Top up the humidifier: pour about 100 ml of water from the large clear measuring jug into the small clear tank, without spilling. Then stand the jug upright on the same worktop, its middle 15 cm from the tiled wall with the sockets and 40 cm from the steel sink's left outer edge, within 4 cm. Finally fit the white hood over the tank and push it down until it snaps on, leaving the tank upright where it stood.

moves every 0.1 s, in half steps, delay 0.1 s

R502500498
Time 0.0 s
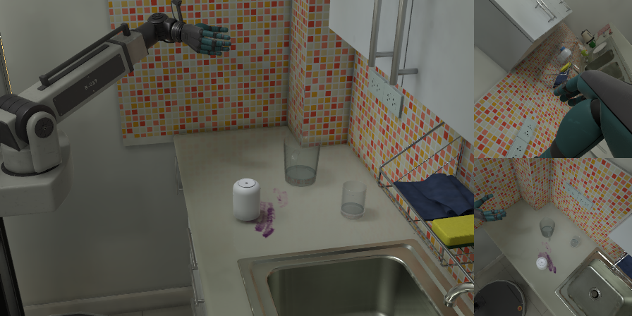C528 R486628683599509512512500401093t515490622i521603619m504605623r487605619l472601598e418634686

Rt500498500i500502499
Rt500491498i500510495m500506497r500503499
Rt499482493i500518490m500513492r500507497l499506496
Rt499478487i500522484m500520487r500519488l499511492
Rt501481485i500516486m500519485r500521485l498517485
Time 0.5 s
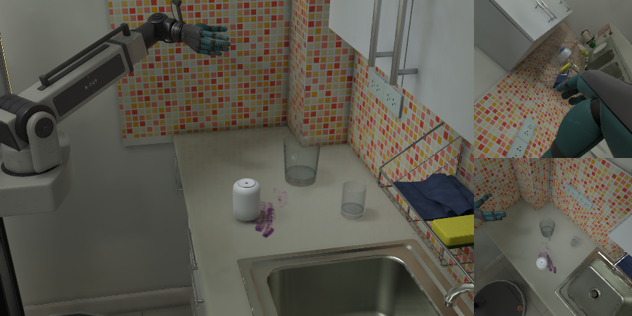C528 R486628683599509512512500401093t514478619i521616613m504614618r487610618l471604597e418634686

Rt499490490m500512490r500517486l498516484
Rt501496495i500505494m500508492
Rt500498498r500505495
Rt501499498i500499500m500501499r500501498
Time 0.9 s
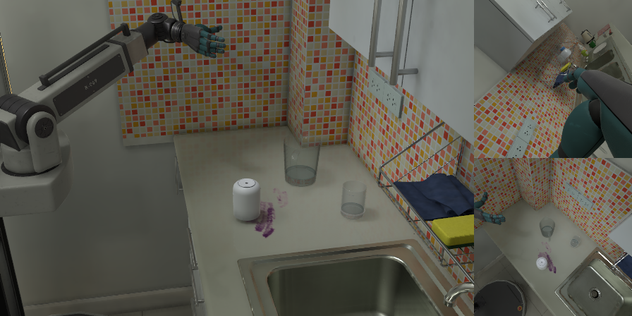C528 R486628683599509512512500401093t514464606i521629600m504630605r487630603l469622580e418634686

R506508496t500503501i500494505m500494505r500493505l501496505
R512522497500502502500t500507504i500490509m500490509r500493506
R518540495500502504500t500509508i500490509m500489509r500491508
R524558493500504506500t500507508i500496504m500496504r500496504l501496504
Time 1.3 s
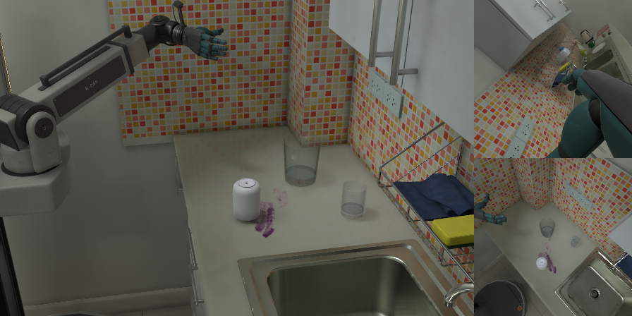C528 R488631683599510511511500401093t515467608i521623606m504624610r487625606l470619584e419635686

R531576492500506508500t500504504i500496503m500497503r500496503l501497504
R537590492500506508500t500502502l501497503
R539596490500504508500t500503502i500498501m500499500r500498501l501498502
R539598490499504510500t500508504i500496502m500497501
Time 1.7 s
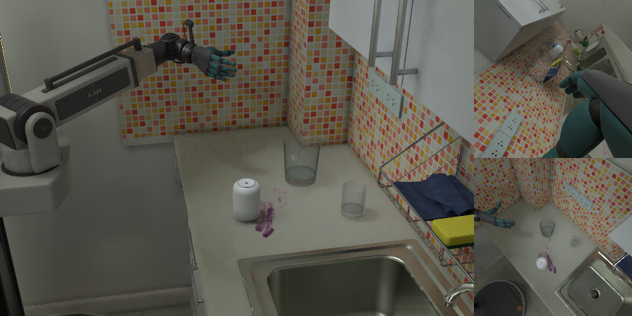C528 R494649681599514507507500400093t515473614i521618610m504620614r487620610l471615588e425647687

R539598488499504510500t500501500i500500501m500499500
R539598490499504510500t500501500i500499501m500499501
R537598488499506510500t500505502i500497501m500498501
R537598488499504510500t500499499i500501499m500501500
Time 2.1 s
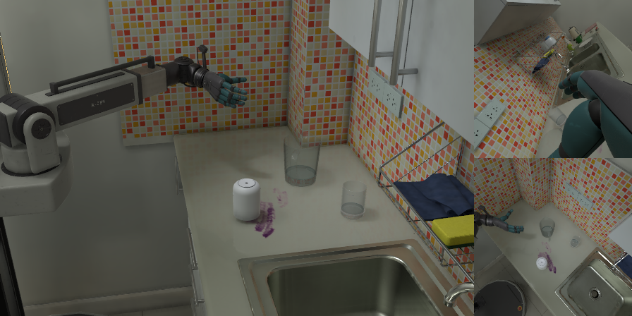C528 R503671679598520504504500400093t515477616i521616611m504618614r487620610l471614588e433663687

R537598488501504510500
R537598488501504510500
R537598490499502510500
R535598488500502508500
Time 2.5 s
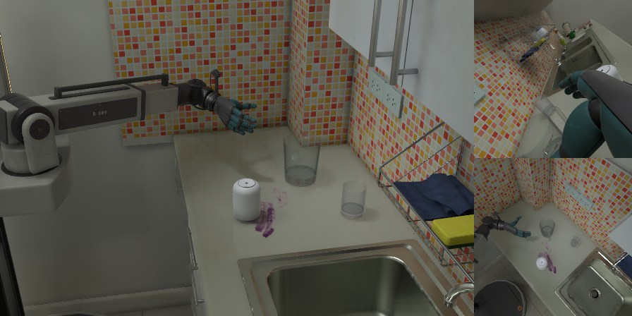C528 R510693676597526501501500400093t515476615i521617610m504619614r487620610l471614588e442679688

R535596488500502508500
R533594488499502510500
R529584488501502510500
R525568491502502506500
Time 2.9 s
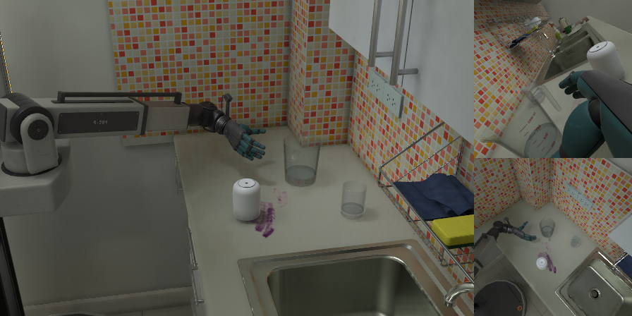C528 R518715674595531499499500400093t515476615i521618610m504619614r487620610l471614588e450695687

R518546493500502504500
R510528495500500504500
R504512496
hold
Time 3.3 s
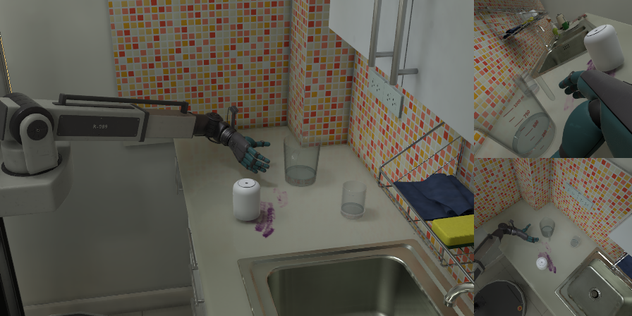C528 R521724673594534498498500400093t515476615i521618610m504619614r487620610l471614588e454703687

R502500498
hold
hold
hold
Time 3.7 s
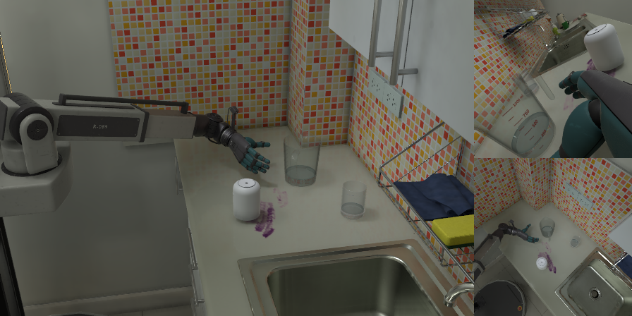C528 R521724673594534499498500400093t515476615i521618610m504619614r487620610l471614588e454704687

hold
R502500498
hold
hold
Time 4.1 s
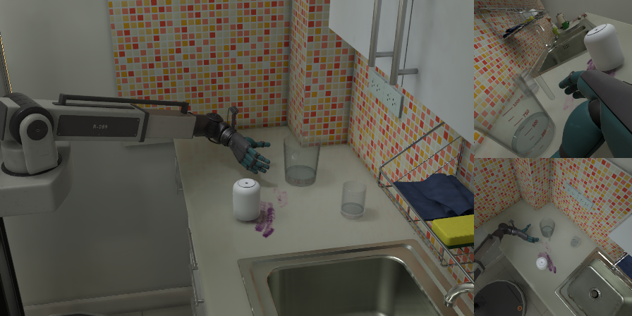C528 R521724673594534499498500400093t515476615i521618610m504619614r487620610l471614588e454704687

R514506495
R529514490
R543522487500498500500
R551526483
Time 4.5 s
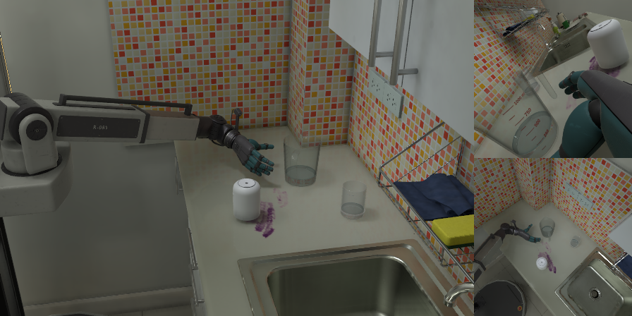C528 R525726671594534499499500400093t515476615i521618610m504619614r487620610l471614588e457705686

R559524480500498500500
R561518480500496502500
R555510481
R547504487
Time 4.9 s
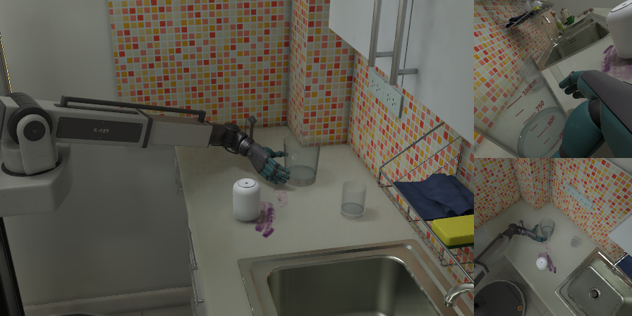C528 R538731667594535501501500400093t515476615i521618610m504619614r487620610l471614588e468710683

R533502492
R520500495
hold
hold
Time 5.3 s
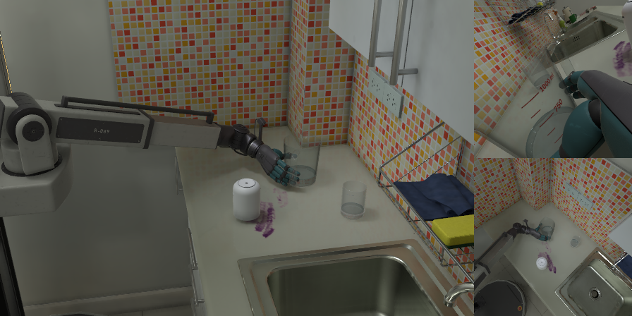C528 R544731666594535501501500400093t515476615i521618610m504619614r487620610l471614588e475710681

R502500498t500502500i500498501m500498501r500499501
Rt500506502i500494504m500494504r500496503l500497503
Rt500509504i500491506m500491506r500492505l500494506
Rt501510506i500489507m500489507r500490507l500491507
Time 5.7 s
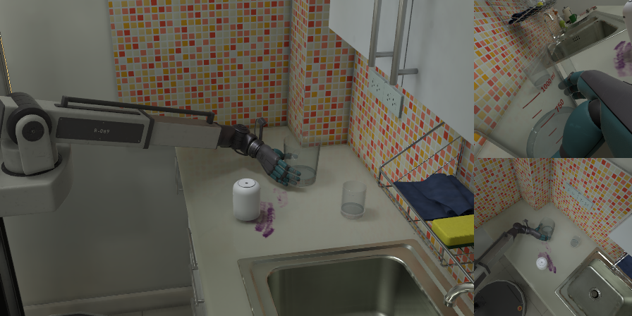C528 R544731666594535501501500400093t514480616i521614612m504616617r488617612l471613590e475710681

Rt501509505i500489506m500489505r500489506l500490508
Rt501505503i500495503m500494503r500489504l500491506
R500500498t500498499i500500499m500495501r500495502l500496503
Rt500496497i500494502m500499500r500496501l500496502
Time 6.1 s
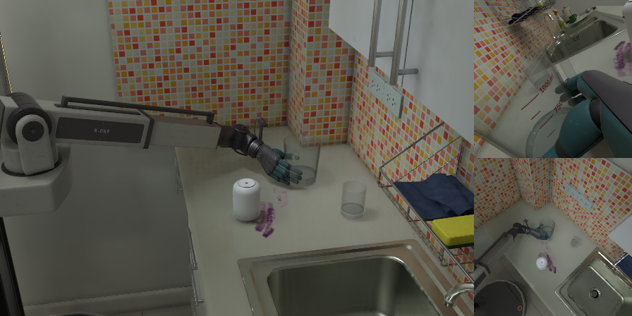C528 R544731666594535501501500400093t515486621i521608617m504605623r488604619l471602598e475710681

R502500498t500512502i499487504m500496501r500498500
Rt501517503i499485504m500496500
Rt501515504i500490503
Rt501521503i500484504m500492500r500496500l501497502
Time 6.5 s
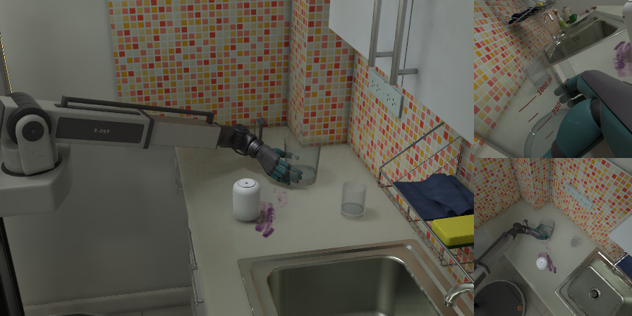C528 R544731666594535501501500400093t515487620i521604619m504602623r488601619l471599600e475710681

Rt500521502i500481505m500490501r500493500l501496503
Rt499522502i500479505m500488501r500493500l501495503
Rt499524502i500478505r500496501
Rt499526502i500478505r500495501
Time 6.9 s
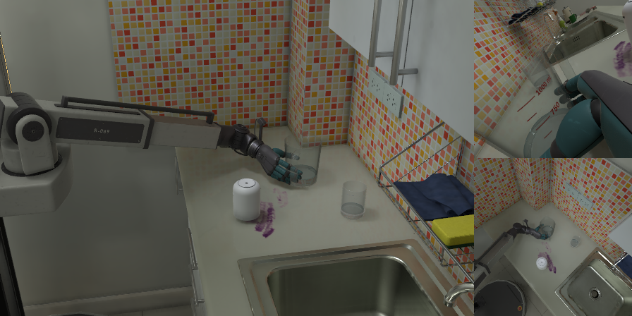C528 R544731666594535501501500400093t515487621i521605619m504600623r487598619l472594602e475710681

hold
R502498498t499529502i500477505m500489501r500496501
R502486498
R502474496t499532501m500489500
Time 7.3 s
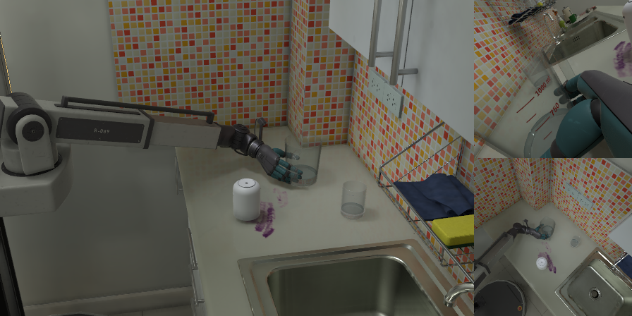C528 R544731666594535501501500400093t515487621i521603619m504600623r487597619l473593603e475710681

R501464482500504500500t501533501i499478504
R502456464498508500500t503535501i499478504m500488500
R508460438494512504500
R509470414492518506500t504537501i500476504
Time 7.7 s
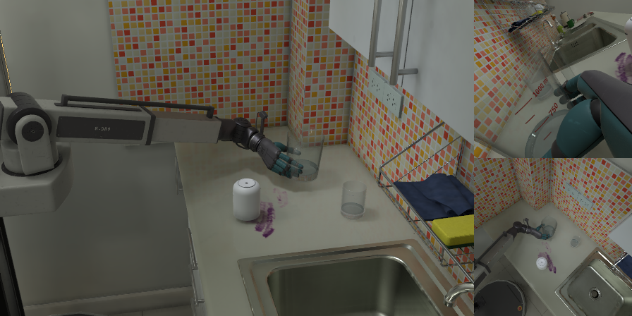C528 R544723660594535497497498400093t513487621i521603619m503600623r487598620l473593603e476704679

R510478402488520507500t503538501i500475505m501486501r501495501
R512480401483520509500
R512482399481522513500
R512486397477522515500
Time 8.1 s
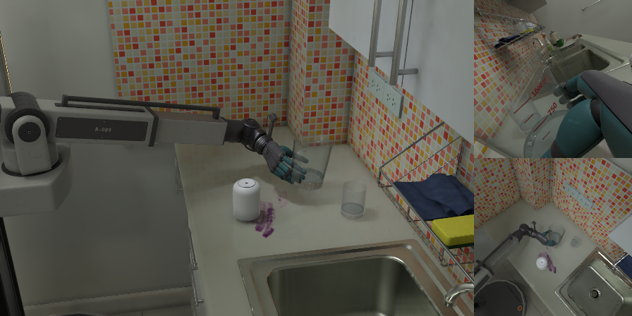C528 R546719638589541479483487402093t514487621i521602619m504599623r487597620l473593603e482700668

R512488399473520518500
R514488403471518522500
R513488411470516524500
R513490417470516524500
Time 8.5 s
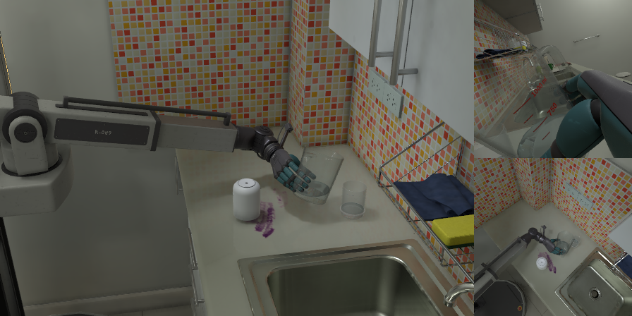C528 R548716615577548458474464411093t514487621i521602620m504599623r487597620l473593603e491700655

R513490425468514526500t503537501m500487500
R514490431468512526500
R515490443470512526500
R515488455472510524500
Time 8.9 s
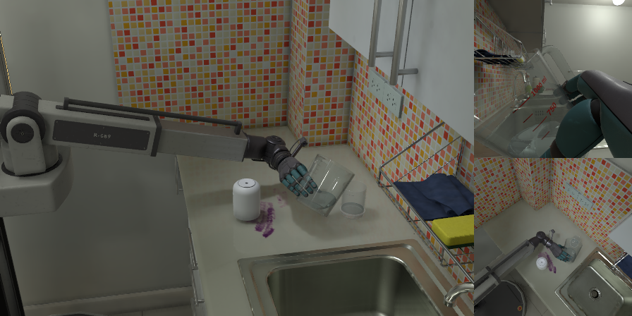C528 R550714598562550439475439425093t515486621i521602620m504599623r488597620l473593603e499702644

R514488473475506523500
R513488491481502519500
R510488503487500511500
R506490504494500506500
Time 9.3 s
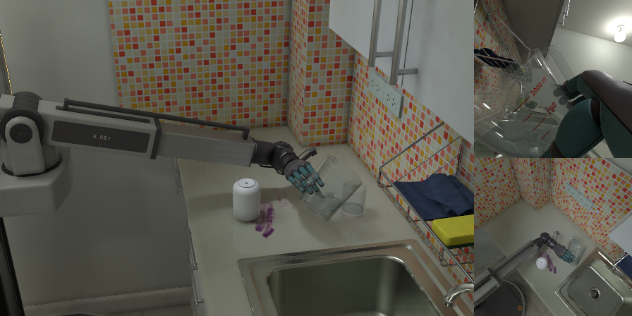C528 R553712593551548429484424437093t515486621i521602620m504599623r488596620l473593603e505705640

hold
hold
R500498500500500500500t500537501i499477504r500497500
hold
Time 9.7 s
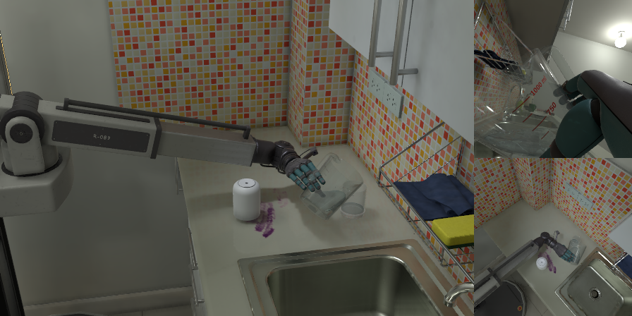C528 R553711594550548428486423438093t516486621i521602620m504599623r488596620l473593603e505704641

hold
Rr501496501
hold
hold
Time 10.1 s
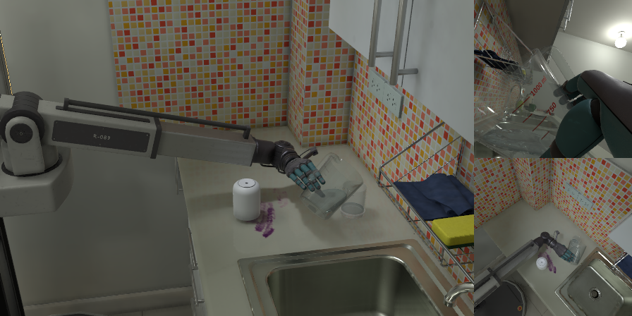C528 R553711594550548428486423438093t515486621i521602620m504599623r487596620l473593603e505704641

hold
hold
Rt499536501i499478504r500497500
hold
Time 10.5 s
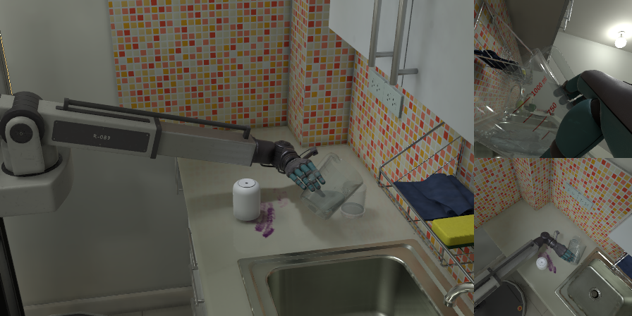C528 R553711594550548428486423438093t515486621i521602620m504599623r488596620l473593603e505704641

hold
Rr501495501
hold
hold
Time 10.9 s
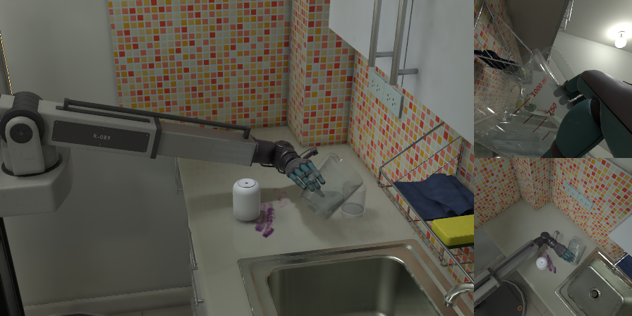C528 R553711594550548428486423438093t514486621i521602620m503599623r487596620l473593603e505704641

hold
hold
hold
hold
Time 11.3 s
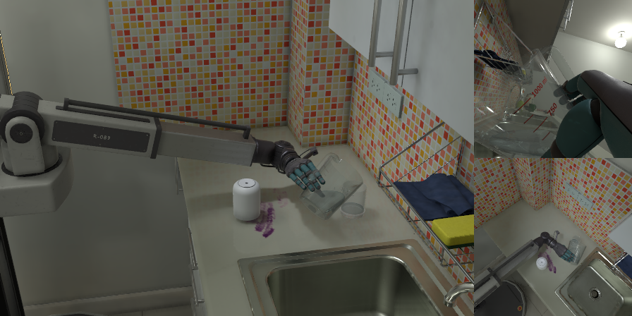C528 R553711594550548428486423438093t514486621i521602620m503599623r487596620l473593603e505704641

hold
hold
R506492504494498502500t501535501i499479504m501487501r500496501
R509488509490496505500
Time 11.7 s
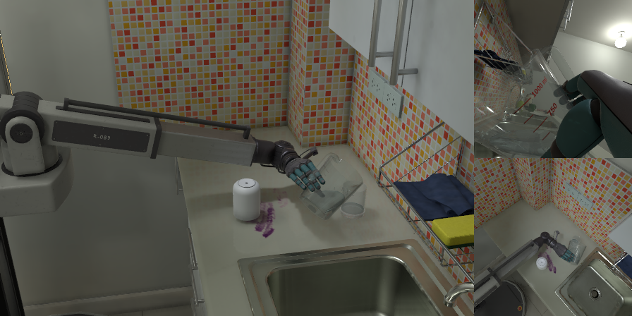C528 R553711594550548428486422439093t514486621i521602620m503599623r487596620l473593603e505704641

R508486508490494507500
R506486506490494507500
R504488504489498509500
R504488502491500509500
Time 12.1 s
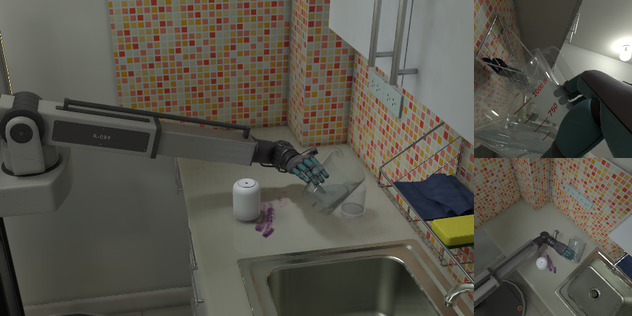C528 R555708596550545426493417445093t514486621i521602620m504599624r487596620l473593603e505704642

R502490502493500510500
R502492500494500508500
R502494500494500504500
R502496500496500504500
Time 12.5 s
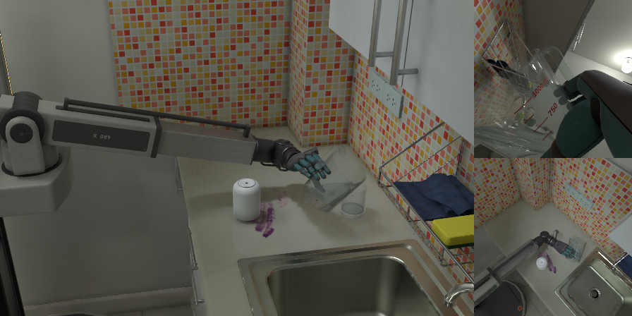C528 R556707596547544423499413450093t514486621i521602620m504599624r487596620l473593603e506704642

R502496500
hold
R500498500498500500500
R500498500498500502500
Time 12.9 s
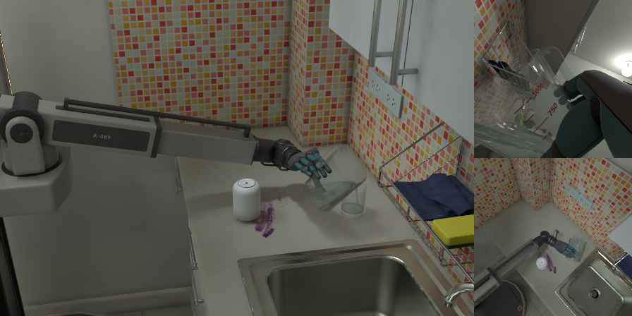C528 R556706596546543423500413451093t514486621i521602620m504599624r487596620l473593603e506704642

R500496500
hold
hold
hold
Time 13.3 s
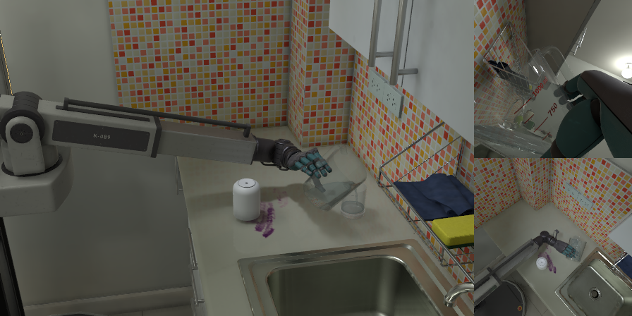C528 R556706596546543422501412452093t514486621i521602620m504599624r487596620l473593603e506704642

Rt501534501i500480504
hold
hold
hold
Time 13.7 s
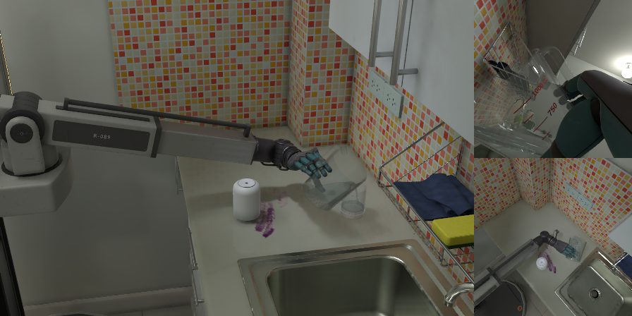C528 R556706596546543422501412452093t515486621i521602620m504599624r487596620l473593603e506704642

hold
hold
hold
hold
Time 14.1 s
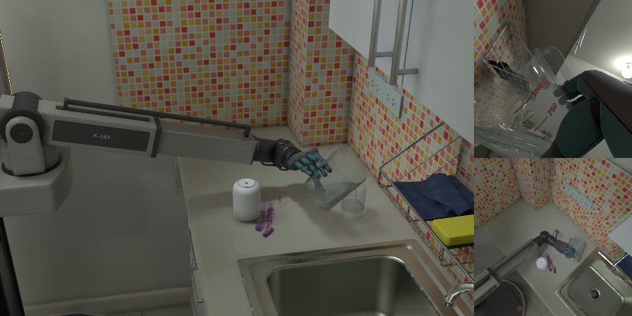C528 R556706596546543422501412452093t515486621i521602620m504599624r487596620l473593603e506704642

hold
hold
hold
R502496500498500502500
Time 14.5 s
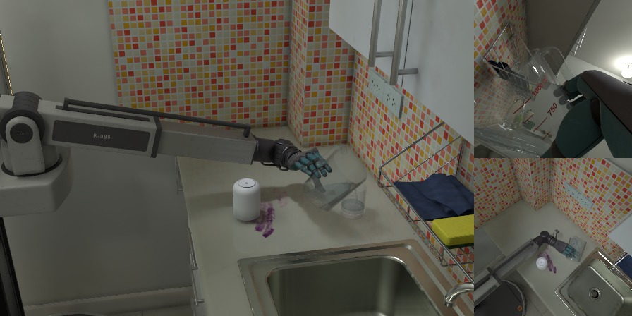C528 R556706596546543422501412452093t515486621i521602620m504599624r487596620l473593603e506704642

R502494500496500504500
R500494500
R500494500498500502500t500533501m500486500
R502494500498500504500
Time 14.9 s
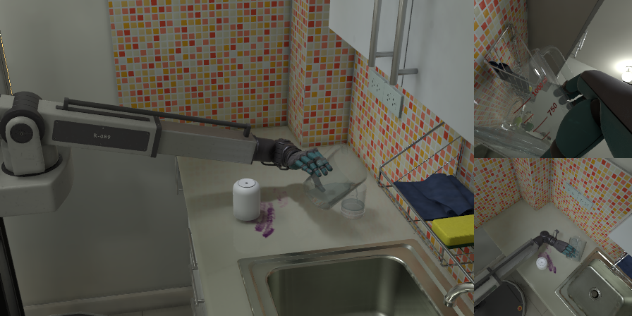C528 R556705596545543421503411454093t515486621i521602620m504599624r487596620l473593603e506703642

R502496500498500504500
R502496500498500502500
R502496500498500502500
hold
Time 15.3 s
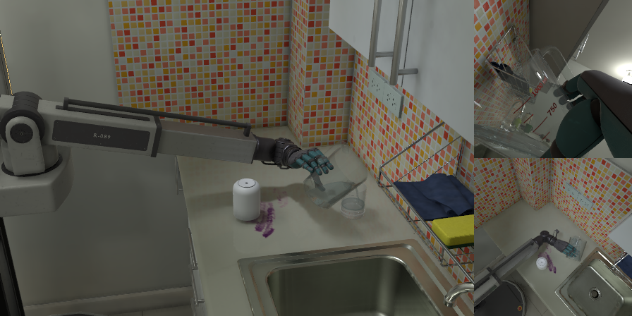C528 R556704597544542421505411455093t515486621i521602620m504598624r487596620l473593603e506703642

hold
R500498500
hold
hold
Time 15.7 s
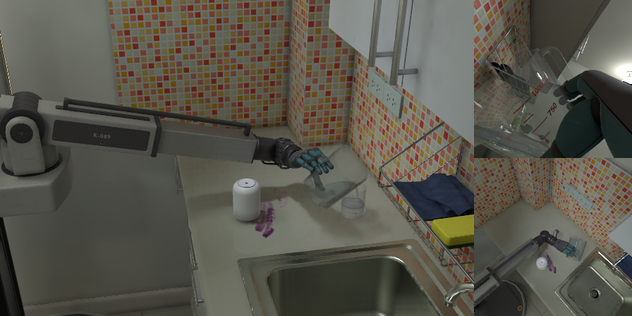C528 R556704597543542420505411456093t515486621i521602620m504598624r487596620l473593603e506703643

hold
hold
hold
hold
